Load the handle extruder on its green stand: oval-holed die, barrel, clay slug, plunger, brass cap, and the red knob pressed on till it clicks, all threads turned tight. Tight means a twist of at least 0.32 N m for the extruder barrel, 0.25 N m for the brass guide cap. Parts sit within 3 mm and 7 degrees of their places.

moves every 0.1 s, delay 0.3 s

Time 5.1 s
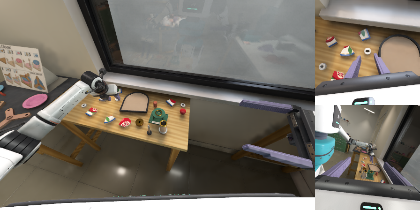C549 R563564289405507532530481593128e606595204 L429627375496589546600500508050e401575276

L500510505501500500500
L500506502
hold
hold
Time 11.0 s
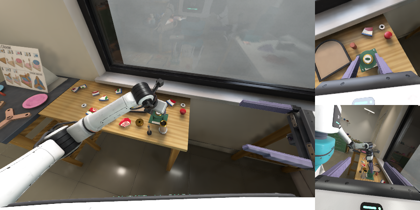C549 R563564289405507532530481593128e606595204 L503618341521589541589500454057e425582282

L502488486489491501500e513486513
L503490484487489502500e512481516
L503491483487488503500e514479516
L505492482487488503500e515481513
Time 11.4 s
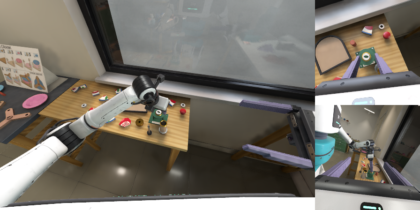C549 R563564289405507532530481593128e606595204 L504613336517593533592496462057e429579285

L505493481487488503500e515482511
L505495480487488504500e515483510
L506497480488489505500e515484509
L506499481489489505500e514486507
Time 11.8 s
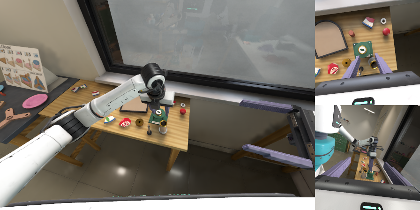C549 R563564289405507532530481593128e606595204 L505610329509598517598495481057e434570291

L505503484492491503500e509490505
L504507489495495502500e504495502
L502508494498498501500e501499500
hold
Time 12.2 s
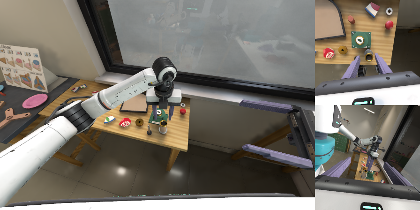C549 R563564289405507532530481593128e606595204 L508609321501600502600499497057e440564294

hold
hold
L500507500e496498501
L500514500e494495502
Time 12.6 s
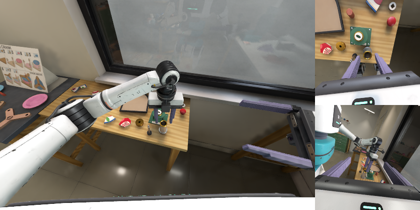C549 R562565289405507532530481593128e606595204 L508612319500600500600500499057e440564294

L500521501e493493503
L500525500e494497501
L500523500
L500517500
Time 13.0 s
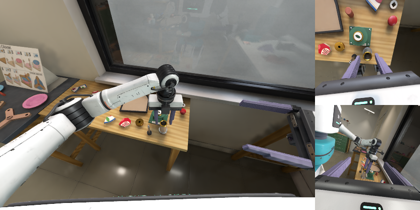C549 R562564289405507532530481593128e606595204 L508617319500600500600500499057e439562295

L500512500
L500510500
L500506500
hold
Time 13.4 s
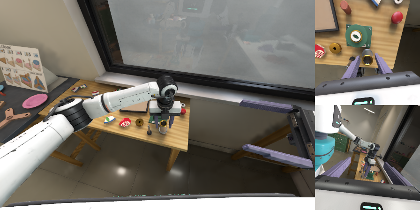C549 R563564289405507532530481593128e606595204 L508625319500600500600500499057e438564294

hold
L500500500500500500460
L500500500500500500460
L500500500500500500460
L500500500500500500460
L500500500500500500490
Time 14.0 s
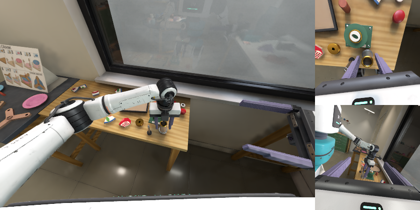C549 R563564289405507532530481593128e606595204 L508626319500600500600500499057e438565294

L500500500500500500490
L500498500500500500490
L500492501
L500484501500499500500
L499476502500496500500
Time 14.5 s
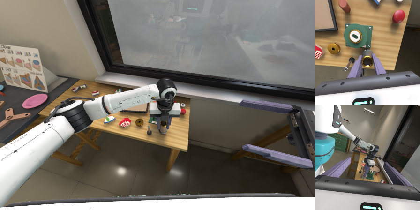C549 R563564289405507532530481593128e606595204 L508626319500600500600500499036e438565294

L498470504500493500500
L498469507499488500500e499479507
L497472509499484500500e499477507
L496475511500483500500e498477506
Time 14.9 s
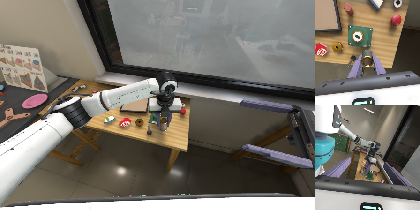C549 R563564289405507532530481593128e606595204 L508616320500600500600500505036e438560296

L496478513500483500500e498477505
L496481516500483500500e501481504
L495484518500483500500
L494488521500483500500
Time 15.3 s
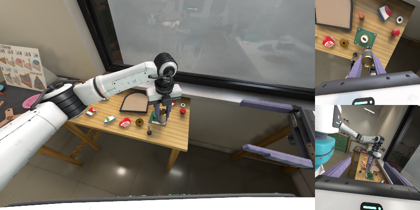C549 R562564289405507532530481593128e606595204 L506605325500600500596500529036e437550298

L493494523500483500500
L494503522500484500500
L495510519501486501500
L496515512501490501500
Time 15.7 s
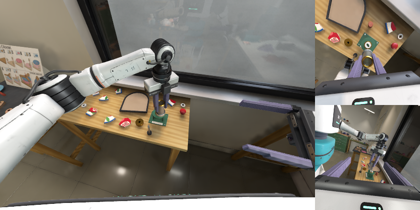C549 R563564289405507532530481593128e606595204 L504600334500600499585500553036e439546299

L498514506501495500500
L499509502500498500500
L500503501500499500500
hold
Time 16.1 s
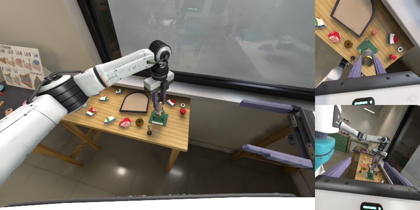C549 R562564289405507532530481593128e606595204 L502606339500600500576500565036e440548299

hold
L500504499
L500508499
L500510500
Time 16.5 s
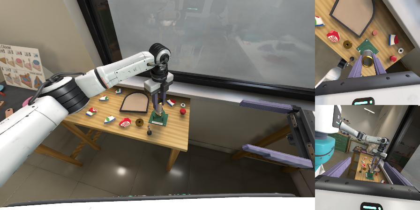C549 R562564289405507532530481593128e606595204 L502606340500600500575500566036e440548299

L500508500
L500507500
L500506500500503500500
L500504500500516500500
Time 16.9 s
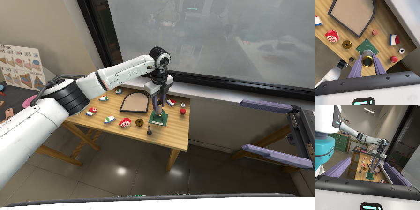C549 R563564289405507532530481593128e606595204 L502610340500600500575500566036e440550299

L500503499500531500500
L500503499500543500500
L500503499500550500500
L500503499500554500500
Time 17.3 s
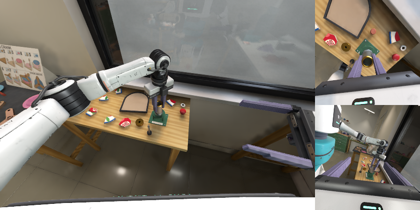C549 R563564289405507532530481593128e606595204 L502611340500600500588500547036e440550299

L500503499500555500500
L500503499500554500500
L500503499500554500500
L500503499500555500500
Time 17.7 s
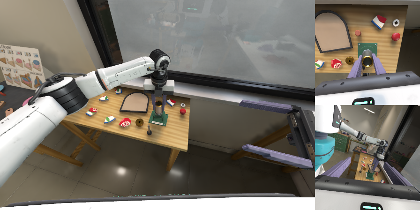C549 R563565289405507532530481593128e606595204 L502611340500600500596500472036e439548299

L500503499500555500500
L500503499500554500500
L500503499500554500500
L500503499500555500500
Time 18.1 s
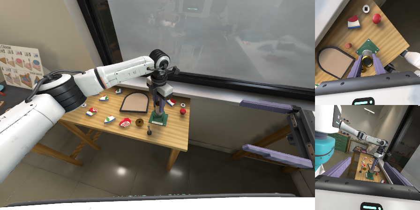C549 R563564289405507532530481593128e606595204 L502611340500600500546500411036e439546299

L500503500500555500500
L500503499500555500500
L500503499500554500500
L500503499500554500500
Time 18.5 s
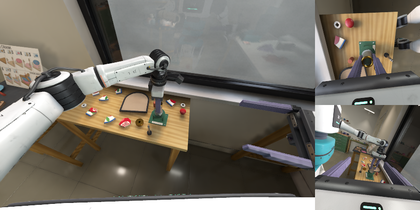C549 R563564289405507532530481593128e606595204 L502611340500600500468500405036e439544300

L500503500500555500500
L500503500500555500500
L500503500500554500500
L500503500500554500500
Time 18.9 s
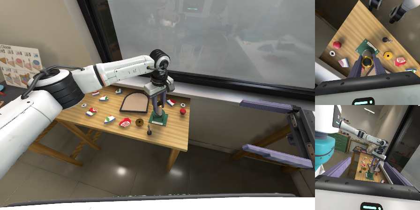C549 R563564289405507532530481593128e606595204 L502611340500600500409500458036e439543300

L500503500500554500500
L500503500500549500500
L500503500500541500500
L500503500500525500500
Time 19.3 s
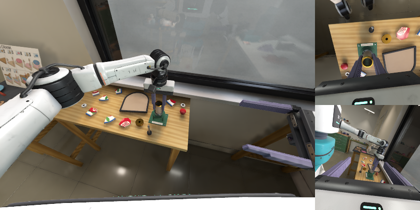C549 R563564289405507532530481593128e606595204 L502611340500600500407500536036e439542300

hold
hold
hold
L500500500
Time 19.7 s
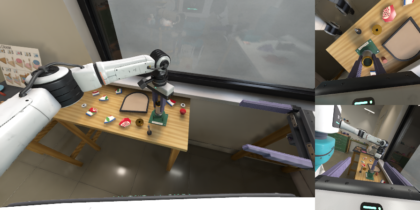C549 R563564289405507532530481593128e606595204 L502611340500600500427500568036e439541300

hold
hold
hold
L500500500500500500510
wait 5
L500501500500494500500
